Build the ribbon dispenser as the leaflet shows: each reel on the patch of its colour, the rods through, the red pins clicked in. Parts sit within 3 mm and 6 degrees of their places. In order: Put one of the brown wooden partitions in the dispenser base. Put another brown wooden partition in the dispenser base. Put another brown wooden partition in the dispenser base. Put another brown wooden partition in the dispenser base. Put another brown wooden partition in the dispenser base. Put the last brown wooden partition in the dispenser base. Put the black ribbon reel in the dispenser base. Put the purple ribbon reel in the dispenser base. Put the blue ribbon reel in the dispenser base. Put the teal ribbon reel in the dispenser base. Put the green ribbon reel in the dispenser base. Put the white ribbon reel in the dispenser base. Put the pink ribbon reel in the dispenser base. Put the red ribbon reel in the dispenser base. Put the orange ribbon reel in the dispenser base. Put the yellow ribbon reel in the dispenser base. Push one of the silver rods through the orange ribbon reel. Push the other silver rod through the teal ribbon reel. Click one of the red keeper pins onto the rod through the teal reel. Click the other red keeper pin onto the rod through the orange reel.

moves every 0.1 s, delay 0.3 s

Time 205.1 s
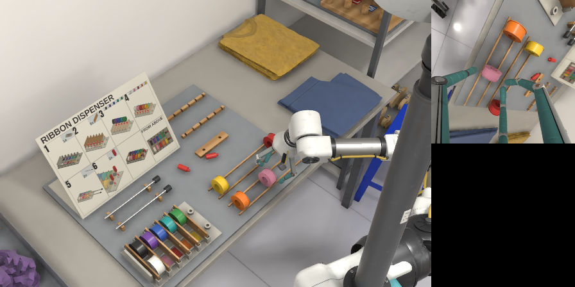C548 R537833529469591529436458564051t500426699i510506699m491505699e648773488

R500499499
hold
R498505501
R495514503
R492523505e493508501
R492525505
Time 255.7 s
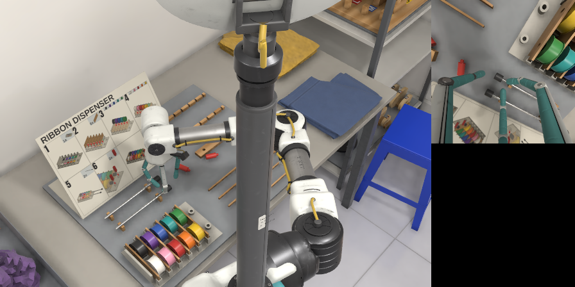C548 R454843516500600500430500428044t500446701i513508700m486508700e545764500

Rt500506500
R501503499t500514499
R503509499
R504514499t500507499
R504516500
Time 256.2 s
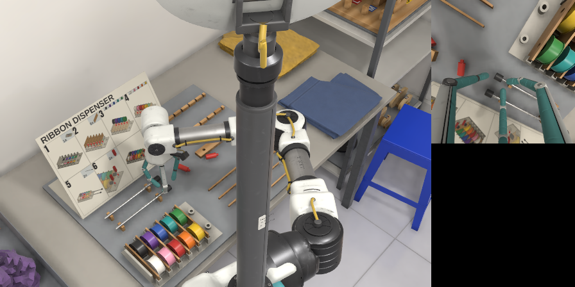C548 R454843516500600500430500428037t500457701i513508700m486507700e545764500

R502512500
R501507500
hold
hold
hold
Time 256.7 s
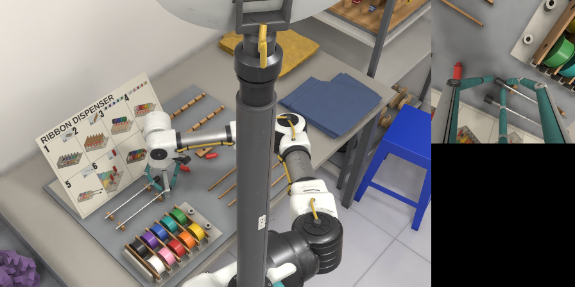C548 R456849516500600500430500428030t500467700i513508700m486507700e546767500

Rt500509500i496498500m504498500
hold
Rt500509500
Rt500509500
Rt500510500i498498500m502499500
Rt500511499i497496499m503497499
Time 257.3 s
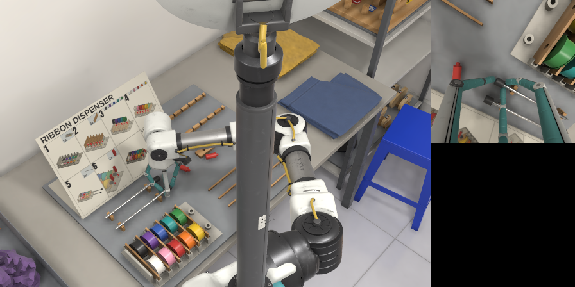C548 R456849516500600500430500428021t500474700i511506700m489506700e546767499

Rt500513497i497493498m503494498
Rt500512496i496491497m504491497
Rt500510496i495488496m504489497
Ri495486495m505487496
hold
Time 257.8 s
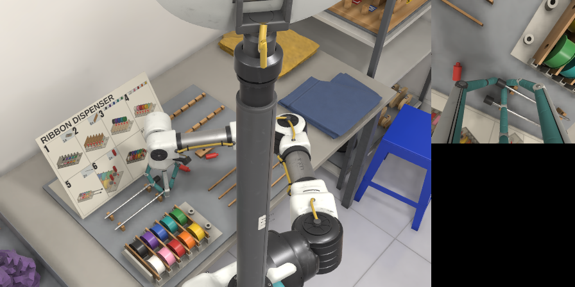C548 R456849516500600500430500428019t500479701i510508700m490508700e546767499

hold
hold
hold
R500496498
R501486499
R505475501
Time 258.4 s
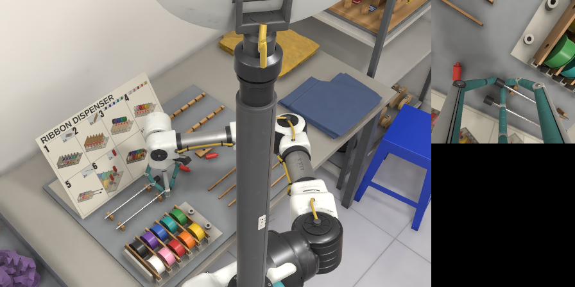C548 R456850516500600500430500428018t500476700i510505699m490505699e546767499

R520473507
R538480514e537488501
R553489520e548490499
R561495522e554494496
R563497523499501500500e553495494
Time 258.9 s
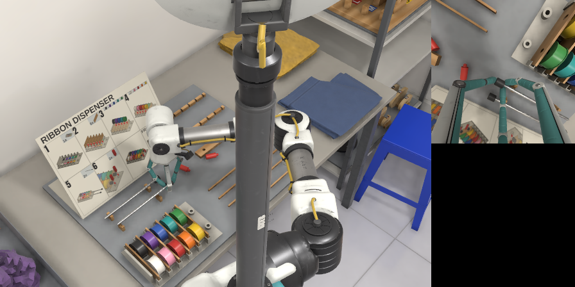C548 R459843518500600500430500428018t500476700i510505699m490505699e548765500

R563498523e552496491
R562498524e550495489
R562498522e548495487
R564499518
R564500511500501500500
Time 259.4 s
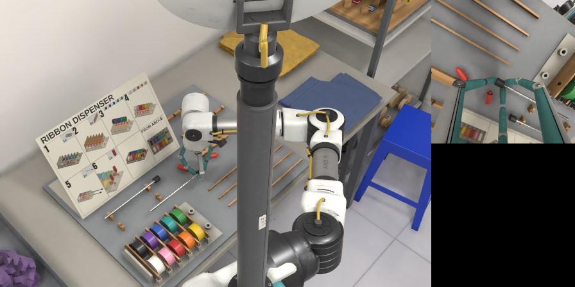C548 R485841528499600499430499429018t500476700i510505699m490505699e570761498

R563503495
R559506480
R553508466
R544508460
R526506461
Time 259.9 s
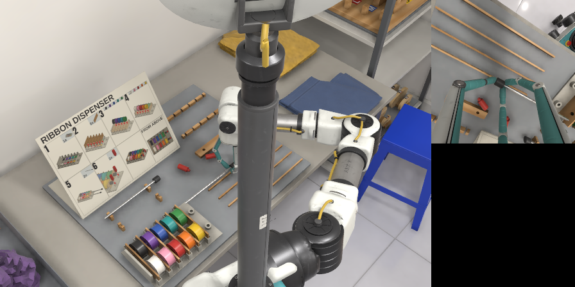C548 R512842533499600499429499430018t500476700i510505699m490505699e591760492

R508503467
R498501479
hold
hold
R499499498499500500500
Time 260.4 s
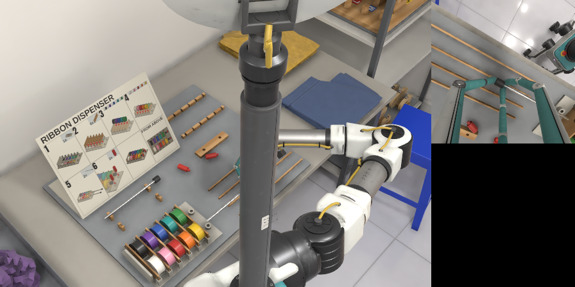C548 R525845518499600500429499430018t500476700i510505699m490505699e609759481

hold
hold
R497498497501500499500
R495498494501501499500
R492498492e496498503
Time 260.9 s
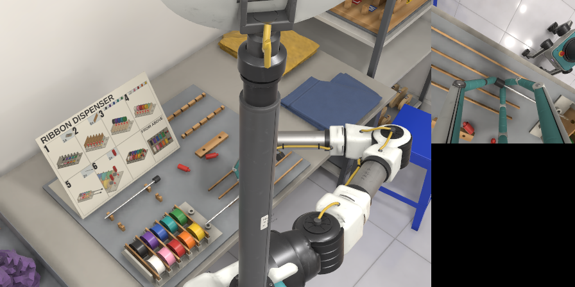C548 R525846517499600499429499430018t500476700i510505699m490505699e609759481

R491499491
R488499488
R486499485
R480498479
R474498474
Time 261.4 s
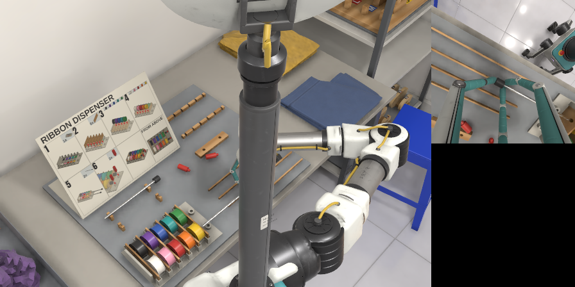C548 R522846515500600500428500430018t500476700i510505699m490505699e607759482

R467498467
R463499463
R460499460
R459499459e469507516
R459499459
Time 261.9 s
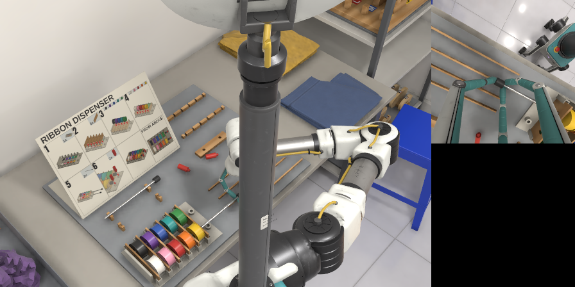C548 R512846505500600500428500430018t500476700i510504699m490505699e602761485

R461498460
R464498464
R470498469
R480499480
R491499489
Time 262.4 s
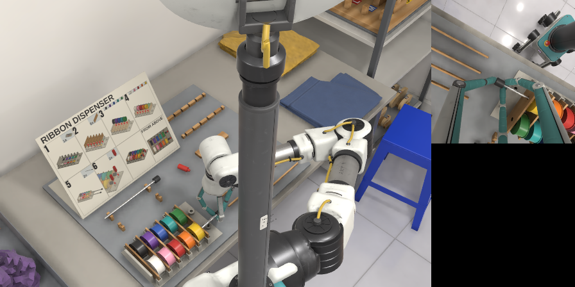C548 R496846488501600500428500430018t500476700i510504699m490505699e588765492

hold
hold
hold
hold
hold
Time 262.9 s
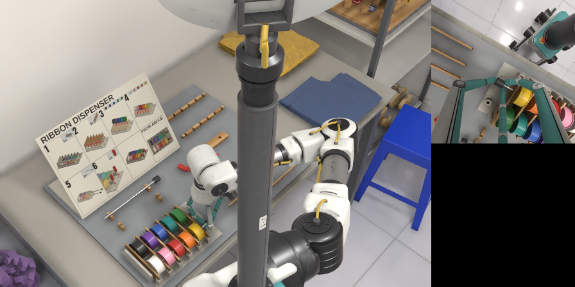C548 R489846482500600500428500430018t500476700i510504699m490505699e579767495

hold
Rt500491500i507504500m493504500
Ri507504499m493504499
Rt500491499i507504499m493504499
R499499499501500500500t500493499i502502500m499502500
Rt500498499i498500501m502500501
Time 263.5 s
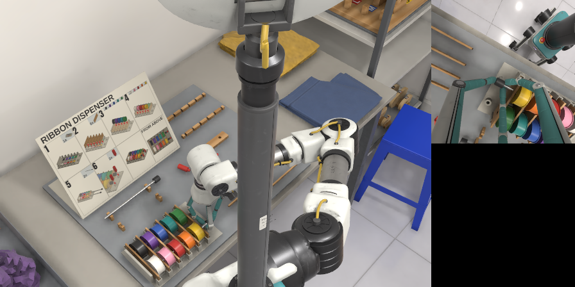C548 R489846482500600500428500430020t500474700i511505699m489505699e579767495

Rt500501500i497499501m503499501
Rt500503500i497499501
hold
hold
hold
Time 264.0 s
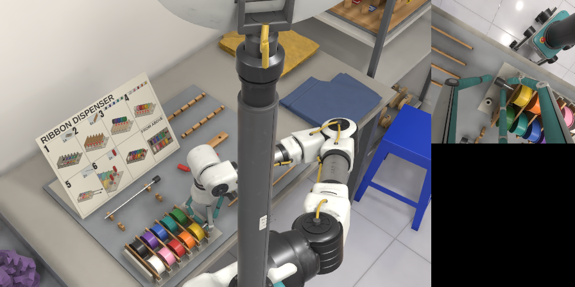C548 R489846482500600500428500430034t500465699i515508699m485508699e579767495

R500489499500499500500
R502481501
R512481511
R522490520
R521505519
R512516511
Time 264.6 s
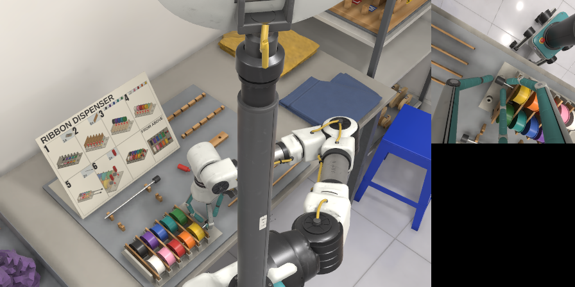C548 R490842482500600500429500430031t500466699i514508699m486508699e580766495

R499516498
R490509490e492505502
R486502485e487501505
R486500485
R490499489
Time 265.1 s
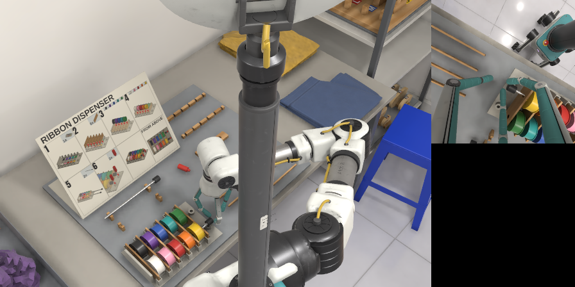C548 R495845488500600500429500430031t500466699i514507699m486508699e586766493

R494499494
hold
hold
hold
R503486502
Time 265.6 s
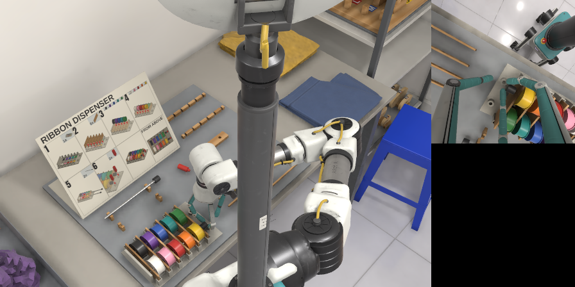C548 R491846483500600500429500430031t500466699i514507699m486508699e581766495

R503474508
R490470521
R472477531
R456487540
R448494544
R446496545500499500500e450498510
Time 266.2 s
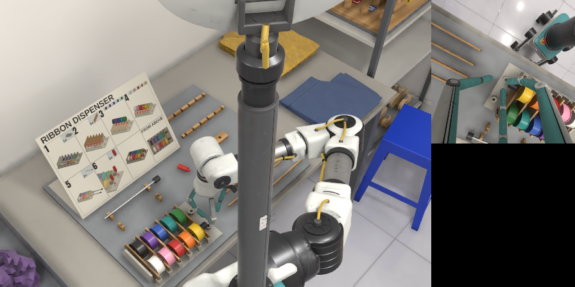C548 R491840486500600501429500430031t500466699i514508699m486508699e582763495

R446497545e448497508
R446498545e448498505
R446499544e445499503
R446500544e443499500
R449503542
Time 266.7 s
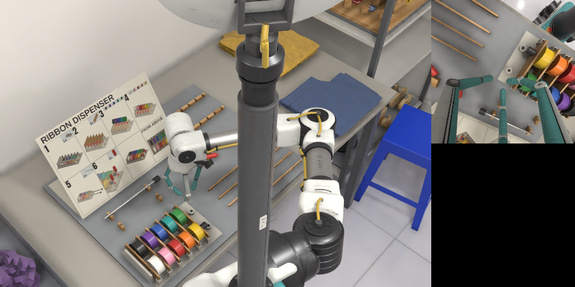C548 R470837505501600499429500429031t500466699i514508699m486508699e561762500

R461513533
R475521521
R489519509
hold
R500502500
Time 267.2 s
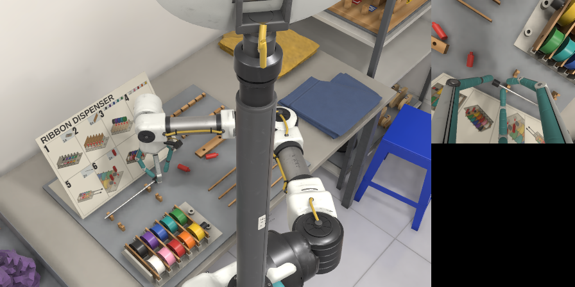C548 R448838523501600499430500429031t500466699i514508699m486508699e537762500

hold
hold
hold
R500505499
R500512499500499500500
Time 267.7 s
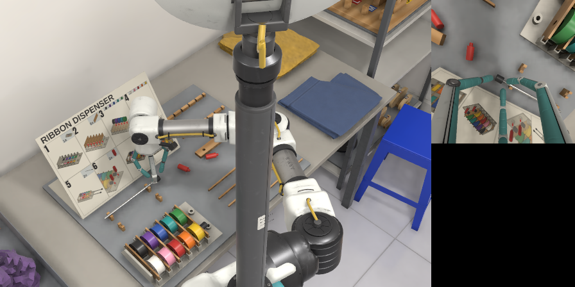C548 R446843526500600500430500429031t500466699i514508699m486508699e534764499

R500516499
R500515499
R500510499
hold
hold
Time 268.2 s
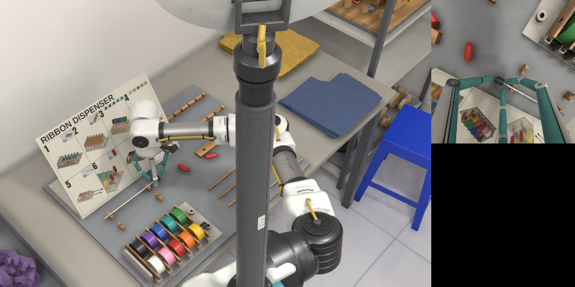C548 R446847526500600500430500428031t500466699i514508699m486508699e533766498

hold
hold
Rt500509500i496498500m505498500
hold
Rt500509500m503498500
Rt500509500
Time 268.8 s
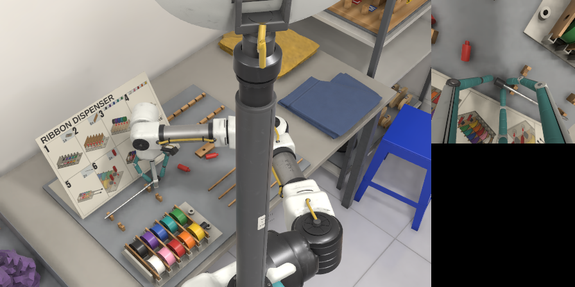C548 R446850526500600500430500428030t500467699i514507699m486508699e533767498

Ri498498500
Rt500509500i496497500m501498500
Rt500511499i495494499m502495500
Rt500512497i495493497m503493499
Rt500513496i495491496m503492498
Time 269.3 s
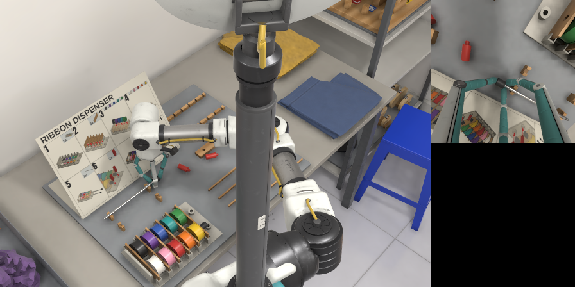C548 R446850526500600500430500428020t500477700i510508700m490507700e533767498

Rt500511496i496490496m504490497
hold
hold
hold
hold
R500496499
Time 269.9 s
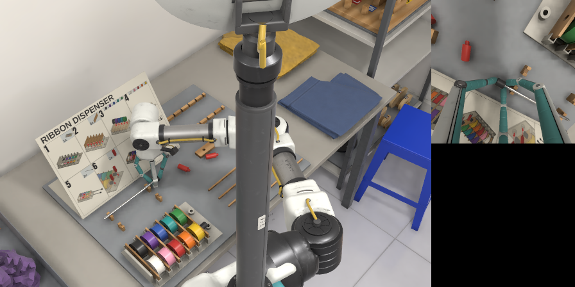C548 R446850526500600500430500428018t500477700i510506700m490506700e533767498

R501486499
R504475501
R519473508e518486505
R535479516e533488505
R551489524500501500500e543492505
R557495527e547496503
R559497528499501500500e547497501
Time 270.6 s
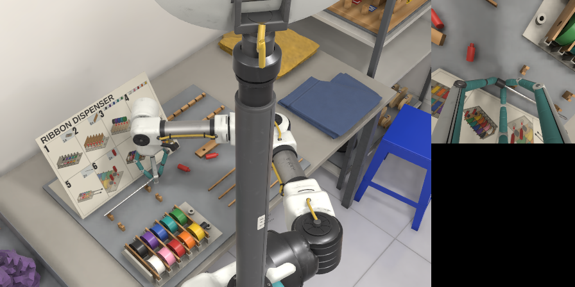C548 R447844527500600500430500428018t500477700i510506700m490506700e535765499

R559498528e545498499
R559498528e543498497
R559498527e542498495
R560499522500501500500e544499493
R561500514e547498491
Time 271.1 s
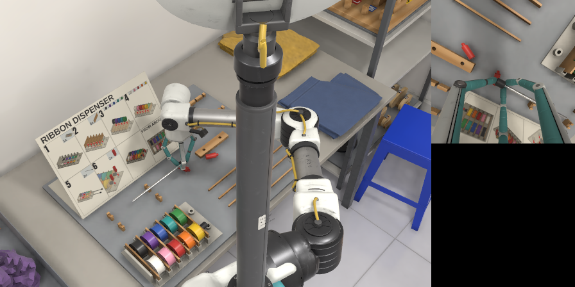C548 R471841538500600500429500429018t500477700i510506700m490506700e555762500

R561504497e553499487
R558506481500500500500e557499483
R552508466
R542508460
R524506462
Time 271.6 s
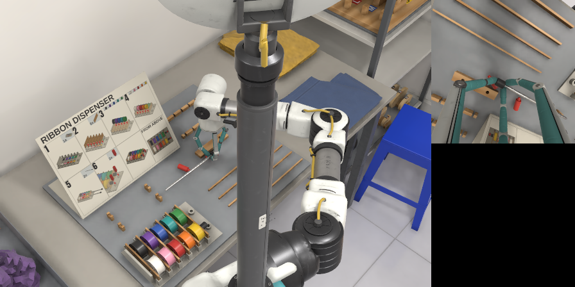C548 R496842547499600500429499430018t500477700i510506700m490506700e574761497

R508504468
R498501480
R496499489
R498498496499500500500
hold
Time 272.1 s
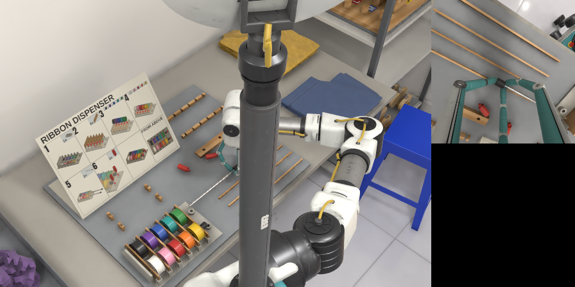C548 R512845533499600500429499430018t500477700i510506700m490506700e593761490

hold
hold
R495499494
R490499490
R485499485
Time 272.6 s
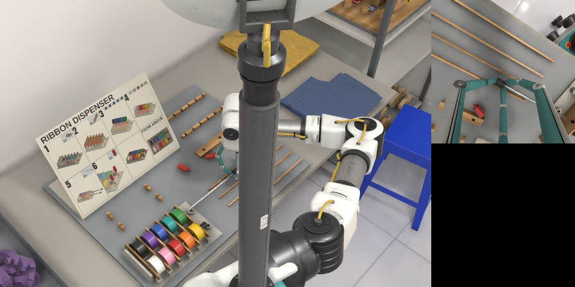C548 R511846531499600499429499430018t500477700i510506700m490506700e594761490

R483498482
R478498477
R474498473e487501506
R467499468
R463498463
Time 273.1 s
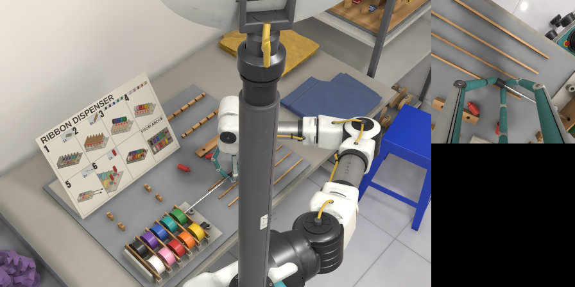C548 R507846527499600499429499430018t500477700i510506700m490506700e592762491

R460499460
R460499459
R459499459
R460499460e470506508
R464498463499500501500e471504507
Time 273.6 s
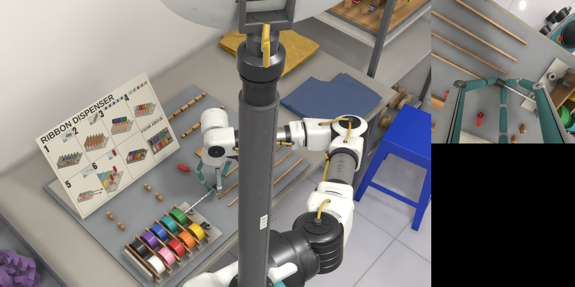C548 R494846514499600499429499430018t500477700i510506700m490506700e584764494

R470498469
R481498479
R490499489
R497499496
hold
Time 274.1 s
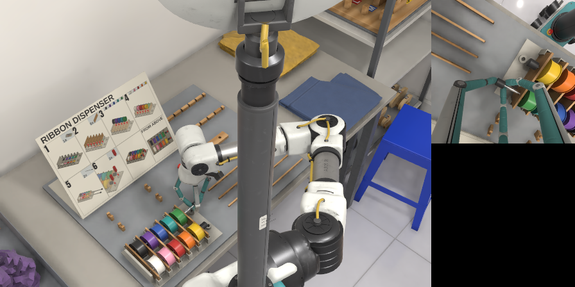C548 R478846498499600499429498430018t500477700i510506700m490506700e570766498

hold
hold
hold
hold
R500499499501500500500
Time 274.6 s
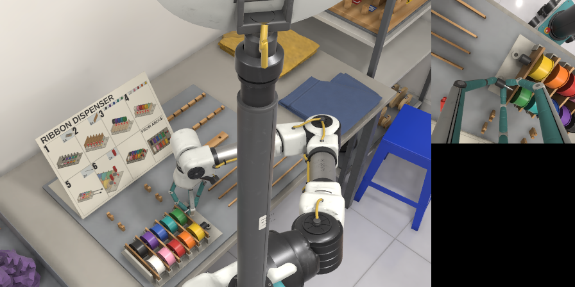C548 R476846495499600498429498430018t500477700i510506700m490506700e568767498

hold
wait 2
R500498499t500491499i504502500m496502500
Rt500492499i505503500m495503500
Rt500492499i507504500m493504500
R500499499t500491500i502501500m498501500
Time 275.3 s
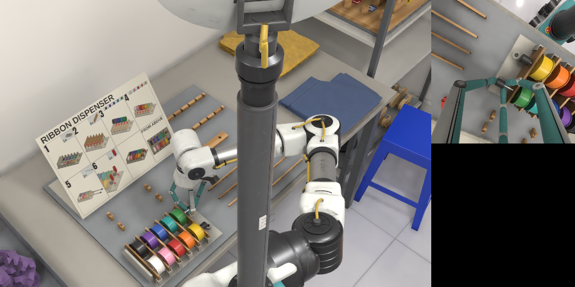C548 R476846495499600499429498430018t500477700i510506700m490506700e568767498

Rt500496500i499499500m501499500
Rt500500501i497498500
Rt500502500m502499500
Rt500502500
hold
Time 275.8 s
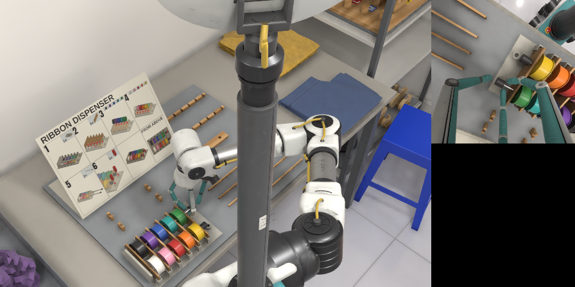C548 R476846496499600499429498430034t500464699i515508699m486508700e568767498

hold
R499489499501500499500
R501481501
R510481510501500499500
R520491518
R521506518
R513516511
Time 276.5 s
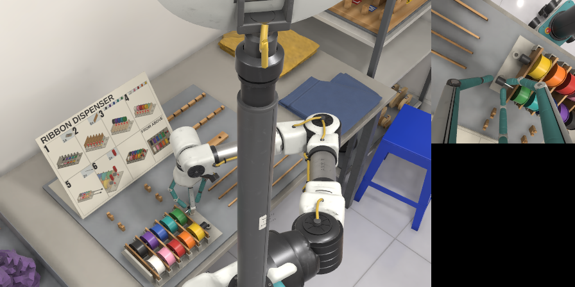C548 R476842496499600500429499430030t500467700i513508699m487508700e568766498

R500516499
R491509491
R486503486
R486500485
R490499489
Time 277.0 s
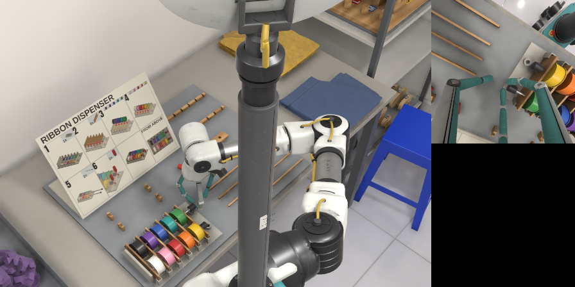C548 R482846501500600500429500430030t500467700i513507699m487508700e573766497

hold
hold
hold
R502492502
R505484504
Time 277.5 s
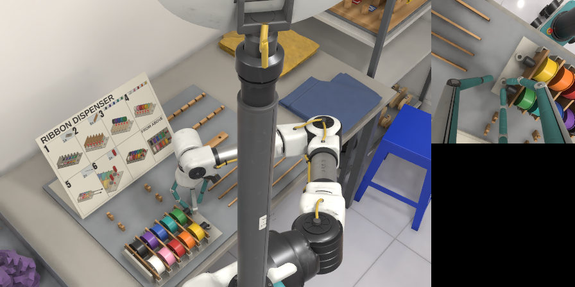C548 R477846497500600500429500430030t500467700i513507699m487508700e569767498

R506471505e508483501
R505464503
R503463502
R501470500
R500481499
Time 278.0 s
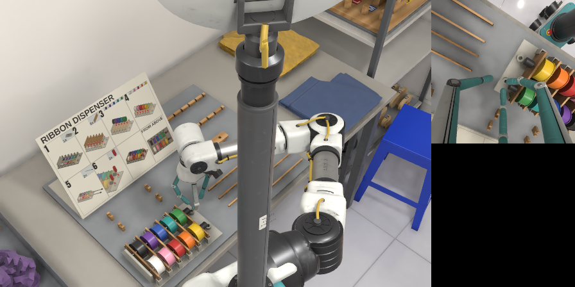C548 R479841498500600500429500430030t500467700i513507699m487508700e570765498

R500491499
hold
hold
hold
hold
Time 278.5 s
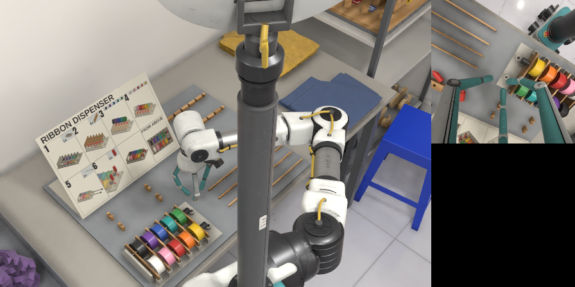C548 R480831499500600500429500430030t500467700i513507699m487508700e571760498

B504500502
B516499509
B531497517
B538496520
B533496517
B518498510
R501496495501500500500
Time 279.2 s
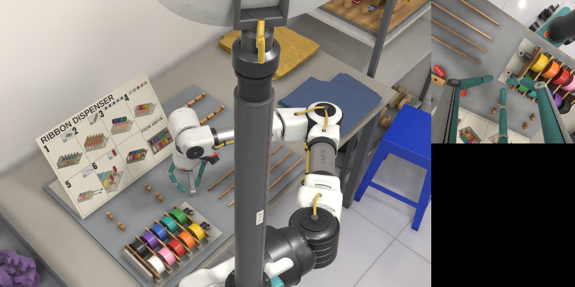C548 R474831503499600500431500428030t500467700i513507699m487508700e566760505

hold
hold
hold
hold
hold
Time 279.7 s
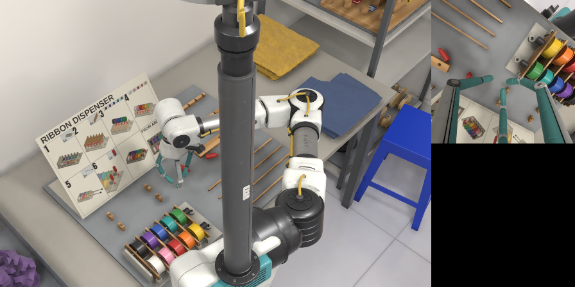C548 R466831511500600500433500426030t500467700i513507699m487508700e557759515

hold
hold
R500500505499490501500
R500501512499480501500
R499503520498468502500
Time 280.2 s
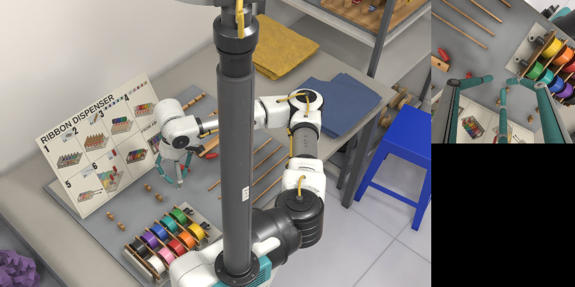C548 R466831511500600500433500426030t500467700i513507699m487508700e557759515

R499504525497460502500
R498504528496455501500
R498504529496453501500
R498504530496453500500e489498502
R498505529496453500500e487498502
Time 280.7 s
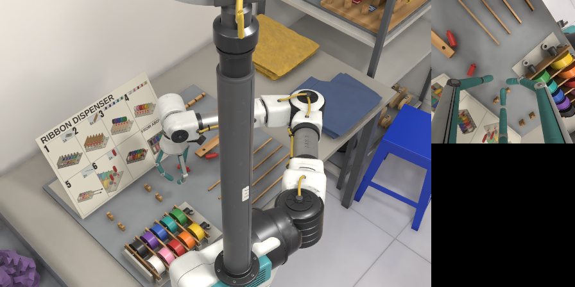C548 R466832516499600497459497409030t500467700i513507699m487508700e558760515

R498504529496452499500e483497502
R497505528496452499500e479500502
R498504529497452498500e476500502
R497505528497453498500e474500502
R497507525497452497500e473500501
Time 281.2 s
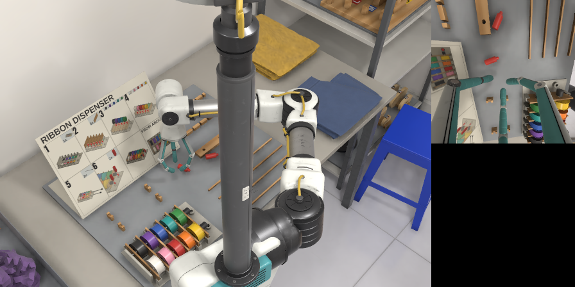C548 R465835529503600490526490404030t500467700i513507699m487508700e553759516

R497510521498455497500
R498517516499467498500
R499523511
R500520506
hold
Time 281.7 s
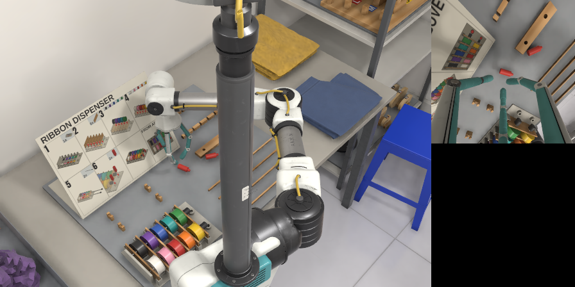C548 R465838541513599490581484443030t500467700i513507699m487508700e542759517

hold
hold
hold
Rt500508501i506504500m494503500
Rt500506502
